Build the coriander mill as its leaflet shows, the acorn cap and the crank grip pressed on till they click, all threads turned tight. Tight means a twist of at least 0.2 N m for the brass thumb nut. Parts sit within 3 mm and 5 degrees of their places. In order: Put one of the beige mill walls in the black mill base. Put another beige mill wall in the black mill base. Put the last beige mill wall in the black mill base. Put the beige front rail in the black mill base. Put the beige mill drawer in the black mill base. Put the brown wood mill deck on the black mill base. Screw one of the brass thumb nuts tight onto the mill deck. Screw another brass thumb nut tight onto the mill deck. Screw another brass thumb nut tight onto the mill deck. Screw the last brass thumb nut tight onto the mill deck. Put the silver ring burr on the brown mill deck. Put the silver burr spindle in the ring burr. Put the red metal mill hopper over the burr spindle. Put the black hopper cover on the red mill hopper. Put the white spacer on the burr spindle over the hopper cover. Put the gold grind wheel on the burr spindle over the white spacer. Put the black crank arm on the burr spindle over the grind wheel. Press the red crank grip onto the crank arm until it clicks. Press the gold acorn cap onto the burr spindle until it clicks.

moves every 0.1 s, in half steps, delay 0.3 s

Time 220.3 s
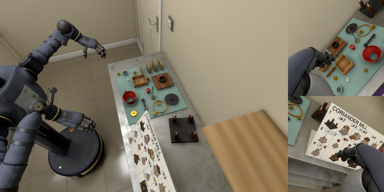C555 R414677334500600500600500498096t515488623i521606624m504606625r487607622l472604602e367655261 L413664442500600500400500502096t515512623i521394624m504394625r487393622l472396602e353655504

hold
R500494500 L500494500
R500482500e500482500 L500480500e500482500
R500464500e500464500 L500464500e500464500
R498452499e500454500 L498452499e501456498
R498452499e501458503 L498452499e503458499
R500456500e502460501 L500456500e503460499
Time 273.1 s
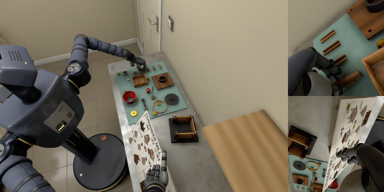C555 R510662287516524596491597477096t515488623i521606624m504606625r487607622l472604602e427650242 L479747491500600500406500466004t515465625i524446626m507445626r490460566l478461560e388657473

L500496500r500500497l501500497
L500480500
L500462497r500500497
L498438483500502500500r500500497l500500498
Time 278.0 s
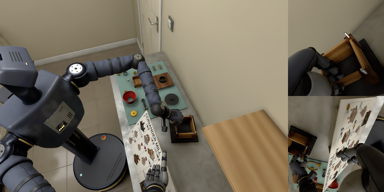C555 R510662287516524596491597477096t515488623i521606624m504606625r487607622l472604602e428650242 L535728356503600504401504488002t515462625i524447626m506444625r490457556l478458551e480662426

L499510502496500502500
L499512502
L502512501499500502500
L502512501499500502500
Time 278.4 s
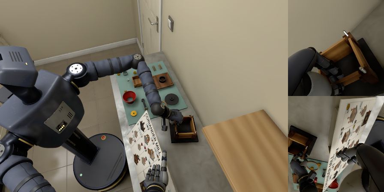C555 R510662287516524596491597477096t515488623i521606624m504606625r487607622l472604602e428650242 L535730357503600501401503488002t515462625i524447626m506444625r490457556l478458551e480663426

L499510502497500500500
L499506502497500500500
hold
L500502500
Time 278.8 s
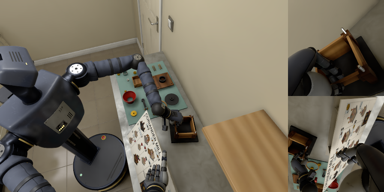C555 R510662287516524596491597477096t515488623i521606624m504606625r487607622l472604602e428650242 L535733357501600499401501488002t515462625i524446626m506444625r490457556l478458551e480664427

hold
Lt503484494m500506497
Lt501493498i499505498m500503499
Lt500501500i500499500m500499500
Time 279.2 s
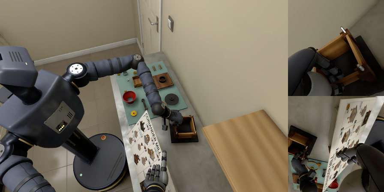C555 R510662287516524596491597477096t515488623i521606624m504606625r487607622l472604602e428650242 L535733357501600498401501488002t515462625i524446626m506444625r490457556l478458551e479664427

Lt500502500i500498500m500498500
Lt500503500i500497500m500497500
Lt500503500i500496500m500496500
Lt500505500i499491500m500494500r500501502l500501501
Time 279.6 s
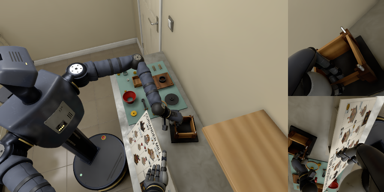C555 R510662287516524596491597477096t515488623i521606624m504606625r487607622l472604602e428650242 L535733357501600498401501488003t515463625i525446626m506444625r490457556l478458551e479664427

Li499493499m500497500r500502506l501502505
Lt500502499i499496499m500498500r500501505l500501504
Lr500501503l501502504
Lr500500502l501502503
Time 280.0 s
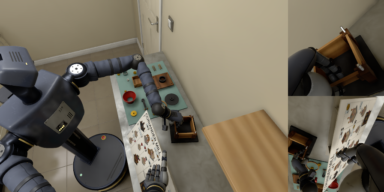C555 R510662287516524596491597477096t515488623i521606624m504606625r487607622l472604602e428650242 L535734357501600498401501488012t515467625i524441626m506439625r490457556l478458551e479664427

Lr500500502l501501503
L500498500r500500502
L500484500r500500502e500484503
L500464500r500500502l500500501
L500450500r500500502l500500501
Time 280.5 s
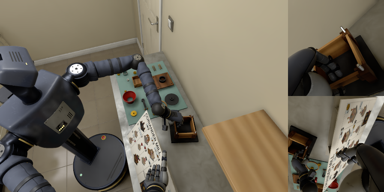C555 R510662287516524596491597477096t515488623i521606624m504606625r487607622l472604602e428650242 L535734357501600498401501488017t515469624i523437625m506438625r490459562l479462557e479664427

L497444500l500500501
L500450500r500501501
L500464500
L500478500
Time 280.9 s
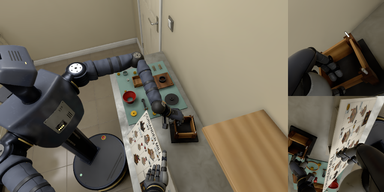C555 R510662287516524596491597477096t515488623i521606624m504606625r487607622l472604602e427650242 L535727357501600498401501488017t515469624i523437625m506438625r490459565l479461559e479661428

hold
hold
L495490509t500503500i500498500m500497500
L489482521500498500500t500511500i500489500m500489500
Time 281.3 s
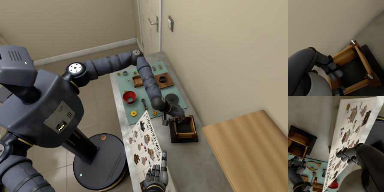C555 R510662287516524596491597477096t515488623i521606624m504606625r487607622l472604602e427650242 L535719357501600498401501488017t515469624i523437625m506438625r490460566l479461559e479658429

L479482540500496500500t500519500i500481500m500481500
L472486556502492501500t500525500i500475500m500475500
L466492570502488501500t500527500i500473500m500473500
L460498578504484501500t500526499i500475499m500474500
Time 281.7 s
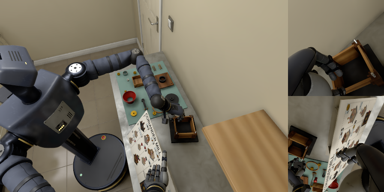C555 R510662287516524596491597477096t515488623i521606624m504606625r487607622l472604602e427650242 L534717359501600498401501487023t515472624i523434625m506434625r490460566l479461559e478657431

L458502581504480501500e461490551
L458504581503476502500e458486551
L459504582505474504500
L458506584508472503500
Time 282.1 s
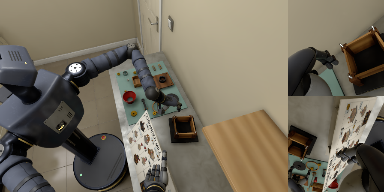C555 R510662287516524596491597477096t515488623i521606624m504606625r487607622l472604602e427650242 L527715374501600500402501479086t515503624i524402626m506402626r490460566l479461559e471656443

L459508582508468503500
L461510581506466505500
L461512581506464505500
L458512581506462505500
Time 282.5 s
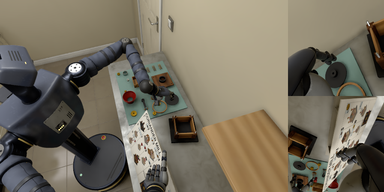C555 R510662287516524596491597477096t515488623i521606624m504606625r487607622l472604602e427649242 L518716392499600503408501460096t515512623i524395624m506394625r490460566l479461559e461654453

L459512582507460508500
L461512581507458508500
L461514581507456508500
L462516582507454508500
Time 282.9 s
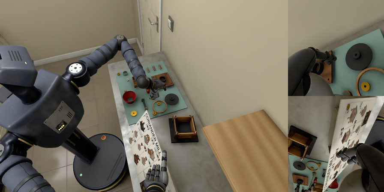C555 R510662287516524596491597477096t515488623i521606624m504606625r487607622l472604602e427649242 L509718410495600507423500437096t515512623i524395624m506394625r490460566l479461559e453653460

L462516582505452509500
L462516579504452508500
L463518578503452510500
L464520576503452510500
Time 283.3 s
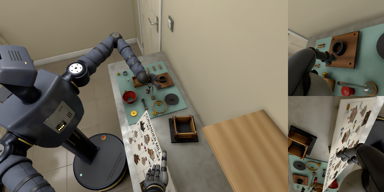C555 R510662287516524596491597477096t515488623i521606624m504606625r487607622l472604602e427649242 L500722428487599508448500415096t515512623i524395624m506394625r490460566l479461559e445652465

L465520574503452510500
L467522573501454511500
L469524567500456510500
L473526558500460507500
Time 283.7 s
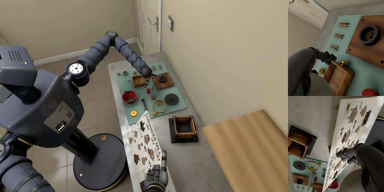C555 R510662287516524596491597477096t515488623i521606624m504606625r487607622l472604602e427649242 L491726446478597503482499402096t515512623i524395624m506394625r490460566l479461559e440651468

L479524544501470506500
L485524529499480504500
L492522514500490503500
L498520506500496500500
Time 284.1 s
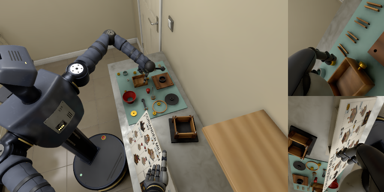C555 R510662287516524596491597477096t515488623i521606624m504606625r487607622l472604602e427649242 L484731460471596495516499401096t515512623i524395624m506394625r490460566l479461559e437650469

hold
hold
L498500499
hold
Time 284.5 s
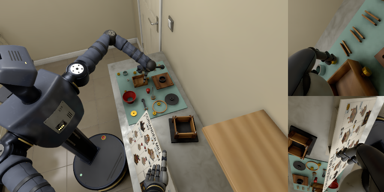C555 R510662287516524596491597477096t515488623i521606624m504606625r487607622l472604602e427649242 L482736464470595491526499403096t515512623i524395624m506394625r490460566l479461559e438650469

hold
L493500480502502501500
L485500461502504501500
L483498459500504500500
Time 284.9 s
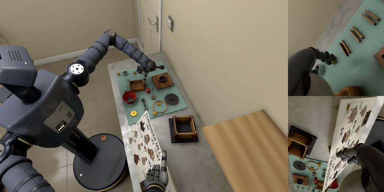C555 R510662287516524596491597477096t515488623i521606624m504606625r487607622l472604602e427649242 L482736464470595491526499403096t515512623i524395624m506394625r490460566l479461559e438650469

L486498469500504500500
L493500482
L499500494
hold
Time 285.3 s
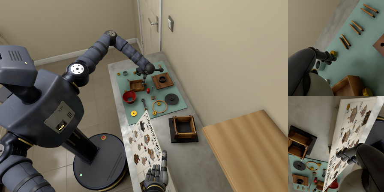C555 R510662287516524596491597477096t515488623i521606624m504606625r487607622l472604602e427649242 L479736458470595493524500403096t515512623i524395624m506394625r490460566l479461559e438650468

hold
L495500486500506500500
L491500473500512500500
L491500473500514500500
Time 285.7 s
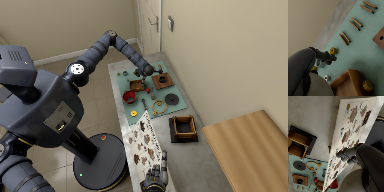C555 R510662287516524596491597477096t515488623i521606624m504606625r487607622l472604602e427649242 L479736456470595493523500403096t515512623i524395624m506394625r490460566l479461559e438650468

L491500478500510500500
L494500488500506500500
hold
L500498500
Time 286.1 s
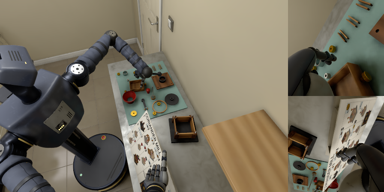C555 R510662287516524596491597477096t515488623i521606624m504606625r487607622l472604602e427649242 L477736452469595495516500401096t515512623i524395624m506394625r490460566l479461559e439651468

hold
L500502500
L500514500498498499500
L500526500
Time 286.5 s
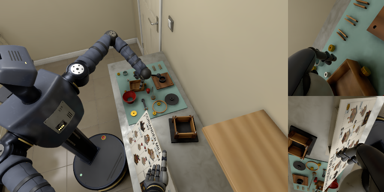C555 R510662287516524596491597477096t515488623i521606624m504606625r487607622l472604602e427649242 L477736450469595496513500401096t515512623i524395624m506394625r490460566l479461559e439651468

L500530500501498498500
L500530500
L498524499
L497516500
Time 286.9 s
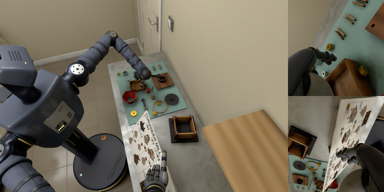C555 R510662287516524596491597477096t515488623i521606624m504606625r487607622l472604602e427649242 L477739450470595495514499401096t515512623i524395624m506394625r490460566l479461559e440651468

hold
hold
L501500498
hold
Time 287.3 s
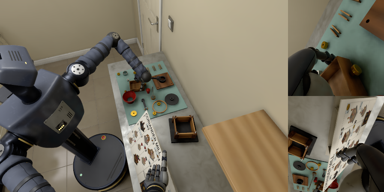C555 R510662287516524596491597477096t515488623i521606624m504606625r487607622l472604602e427649242 L477744450470595496515500401096t515512623i523394624m506394625r490460566l479461559e442653466

hold
Li501500500
Lt500496501m500505500
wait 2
Lt500497501m500505500
Lt500499500m500505500
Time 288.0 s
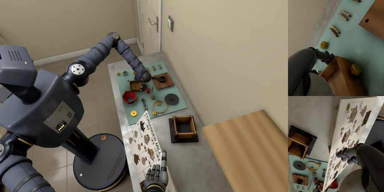C555 R510662287516524596491597477096t515488623i521606624m504606625r487607622l472604602e427649242 L477745450470595496515500401096t515510624i524394624m506396625r490460566l479461559e442653466

hold
Li500501500m499500500
Lt500488503i499506502m500505500r500500499l500500499
Lt501476504i499511503m500511500r500500497l501500498
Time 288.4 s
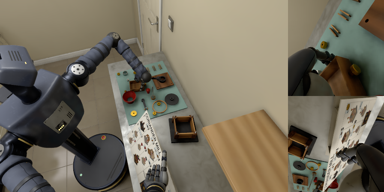C555 R510662287516524596491597477096t515488623i521606624m504606625r487607622l472604602e427649242 L477745450470595496515500401096t515508624i524394624m506401625r490460566l479461559e442653466

Lt501467503i499514504m500515500l501500497
Lr500500497
Lt501468502i500513503m500516499r500500497l501500497
Lt501470501i500515503r500500497
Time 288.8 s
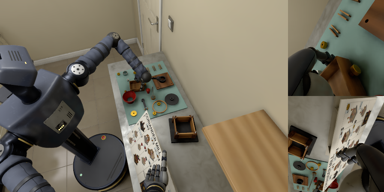C555 R510662287516524596491597477096t515488623i521606624m504606625r487607622l472604602e427649242 L477745450470595495515500401092t514507625i523397625m506402625r490460564l479461558e442653466

Lt501471501r500500497l500500498
Li499513503r500500497l500500498
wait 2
Li500513503m499517499r499499498l500499499
hold
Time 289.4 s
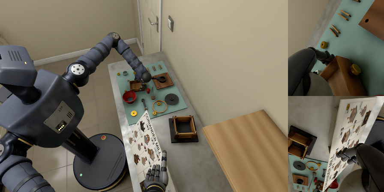C555 R510662287516524596491597477096t515488623i521606624m504606625r487607622l472604602e427649242 L477745450470595496515500401088t515503625i524398625m506402625r491460559l479461554e442653466

hold
L500482500499502502500r500499499l500499499
L501464498499508502500
L505452494498526499500
L507448488500546500500r500498499l500499499
L509448485500558500500
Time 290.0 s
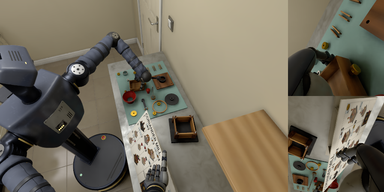C555 R510662287516524596491597477096t515488623i521606624m504606625r487607622l472604602e427650242 L477742450470595496513500401089t515503625i524397625m506402625r490459557l478460552e442652467

L512450481500564500500
L512454481501566498500
L512456481501568498500
L510458480500568500500e451486515
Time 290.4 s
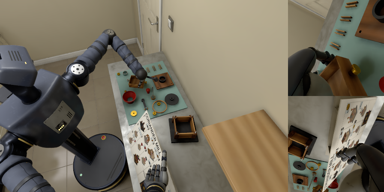C555 R510662287516524596491597477096t515488623i521606624m504606625r487607622l472604602e427649242 L479731448470595507477500403089t515504625i524397625m506402625r490457556l478459551e436649469

L509460479500566500500e446484514
L509462479500566500500
L509462479500566500500t499472502i500513503
L510462477498568499500
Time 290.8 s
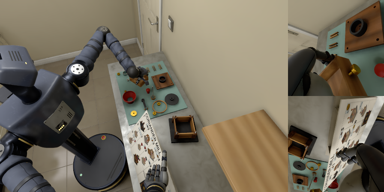C555 R510662287516524596491597477096t515488623i521606624m504606625r487607622l472604602e427650242 L482722444478595521432500427089t515504625i524397625m506402625r490457556l478458551e427645472

L510464477497568500500
L510466477498566499500
L510466475498566499500e440478499
L511468473500568500500
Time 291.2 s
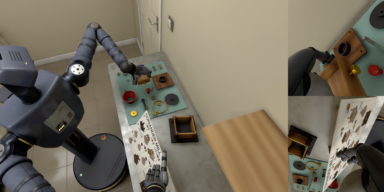C555 R510662287516524596491597477096t515488623i521606624m504606625r487607622l472604602e428650242 L485713439491595529405500470089t514504625i524398625m506402625r490457556l478458551e415640474

L512470471499568502500
L512472471497568500500
L514472468497566500500
L514474468497562500500t501471502i500512503m499517500e507458488
